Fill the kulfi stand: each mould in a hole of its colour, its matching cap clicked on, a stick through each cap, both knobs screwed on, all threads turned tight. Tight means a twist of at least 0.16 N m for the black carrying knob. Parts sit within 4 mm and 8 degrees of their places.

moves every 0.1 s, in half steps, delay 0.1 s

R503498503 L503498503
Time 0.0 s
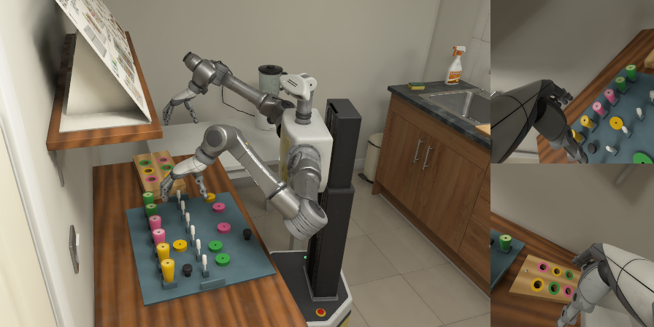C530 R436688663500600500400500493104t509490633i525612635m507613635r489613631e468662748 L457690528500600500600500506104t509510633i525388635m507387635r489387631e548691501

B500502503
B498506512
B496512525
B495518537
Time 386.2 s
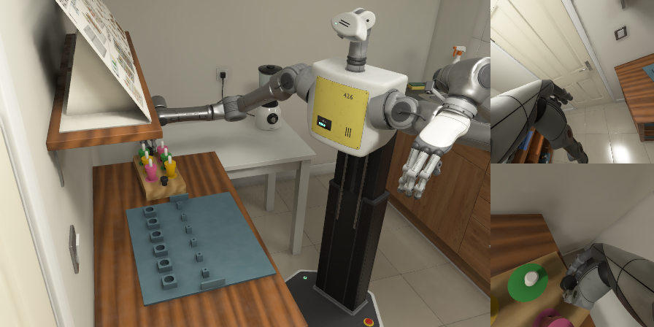C530 R393740699516597483431524569026t515529634i526572635m506570634r489544563e492688700 L596620442500600500573500568104t509510633i525388635m507387635r489387631e683620480

R504496501500600498500t502525492i498487496r500501498
R504496501502600498500t502525491r500502499
R504496501502600498500t502526491
R504496501500590498500t502526492
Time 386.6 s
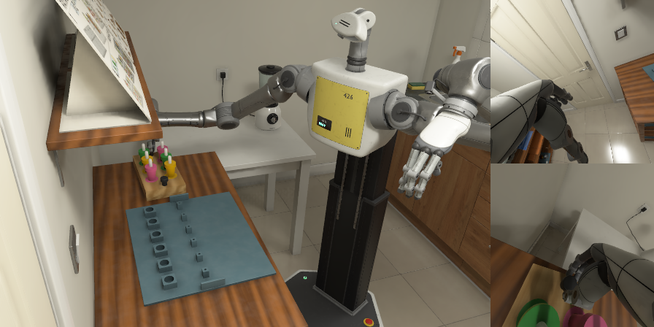C530 R393740699500597476497524597026t515529634i526572635m506570635r489546561e484691686 L596620442500600500573500568104t509510633i525388635m507387635r489387631e683621480

R502494500500568498500t503526492
R502494500500542498500t501515496i499493498m500495498
Rt500501500i500499500m500499500
R500496502500494500500t500499500i500501500m500501500
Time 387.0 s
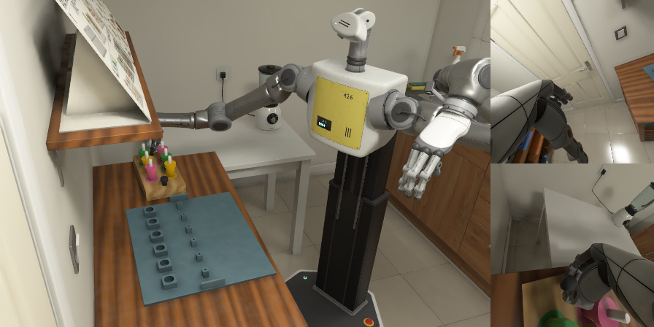C530 R393740698491597478539524589027t515529634i526572635m506571635r489547561e476687676 L595620442500600500573500568104t509510633i525388635m507387635r489387631e683621480

R498496502500472500500
R498496502500446500500t500500499i500501500m500501500e524512538
R498498502498418500500t500499500i500501500m500501500
R498500502498398500500t500497500i500503500m500503500
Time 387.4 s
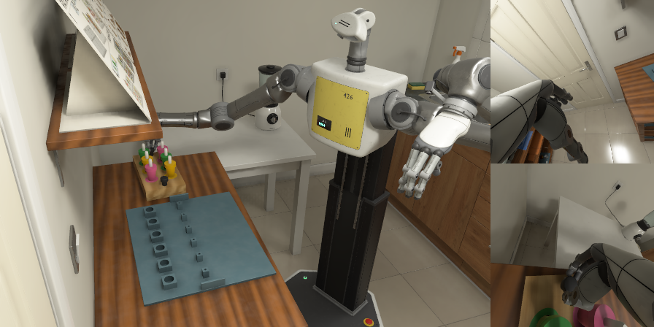C530 R392739699500597477503523597031t515526634i526573636m506573635r489547561e481689683 L595620442500600500573500568104t509510633i525388635m507387635r489387631e683621480

R498498502498392502500t500497500
R500498498498392502500
R500498498498394502500t500499500r500498504
R498498498498392502500t500501500r500499506e525474563
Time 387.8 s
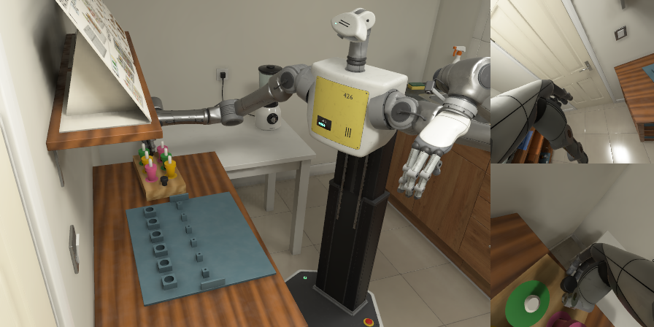C530 R392739698516597482440524576036t514523634i526576636m506576635r489547561e488690694 L596620443500600500573500568104t509510633i525388635m507387635r489387631e683621480

R498498498498392502500m500501500r500499506
R500496498498404502500t501504500i500496500m501497500r500498507
R502496498498426502500t501506500i500494500m501495500
R502496498498452502500t501509500
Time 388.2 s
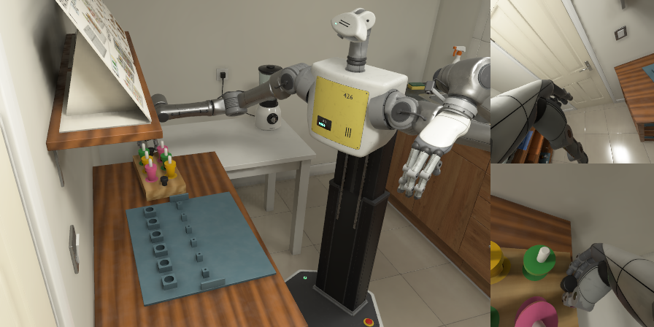C530 R392739698524597498404524511031t515527634i526574636m507573635r489543570e492683706 L596620443500600500573500568104t509510633i525388635m507387635r489387631e683621480

Rt500501500i499499500m500498500
R502498500498504502500t500507498i499494498m499496498
R502498502500528500500t501517495i498490497m499492497r500500497
R503498503500554500500t502525492i498486496m499488496
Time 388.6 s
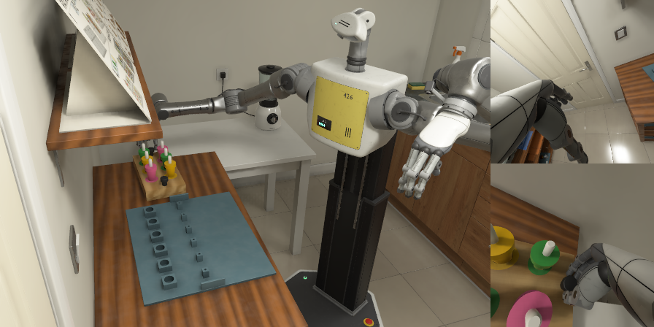C530 R392740698524597499403524506028t515528634i526572635m507572635r489543571e492682707 L595620442500600500573500568104t509510633i525388635m507387635r489387631e683621480

R503498505500582500500t502525492m500490496r500500497
R505498505500600500500t502525492i498486496m500489496r500500497
R505496503500606500500t502525492r500500497
R505496503502608498500t502525492r500501497
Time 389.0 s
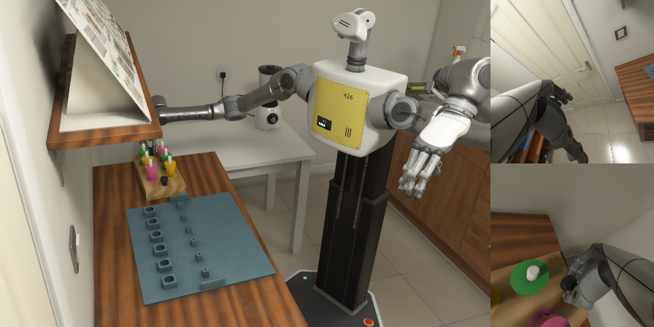C530 R392740699518597484426524562026t515529634i526572635m507570635r489543567e492688701 L596620442500600500573500568104t509510633i525388635m507387635r489387631e683621480

R505496503502608498500t502525492r500501497
R506496501500606498500t502526491r500501497
R504496501500606498500t502526492m500490497r500501497e444484426
R504496501502598498500t502526491
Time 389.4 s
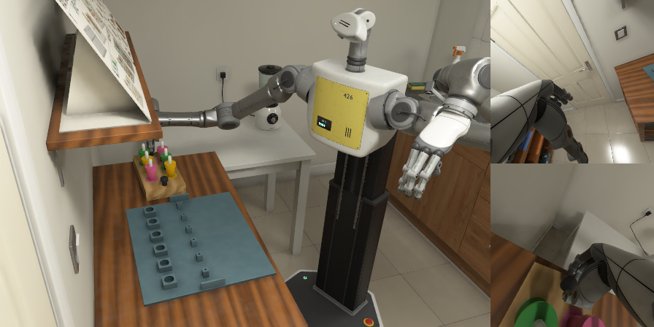C530 R393740699499597475502525597026t515528634i526570635m507571635r489545562e482690684 L596620442500600500573500568104t509510633i525388635m507387635r489387631e683621480

R504496499502576498500t502526491m499489496r500501498
R504496499500548498500t502527491i498490497r500501499
R504498499498522498500t502526492r500501499
R506498501t502525492m499487495
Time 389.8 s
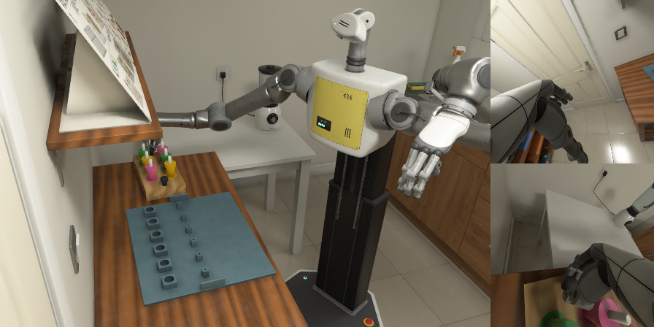C530 R392740699490597478538524590025t515529634i527569635m507573635r489546560e477687677 L595620442500600500573500568104t509510633i525388635m507387635r489387631e683621480

Rt502525492
R506498499500502498500t502525492
Rt502525491
Rt502525491
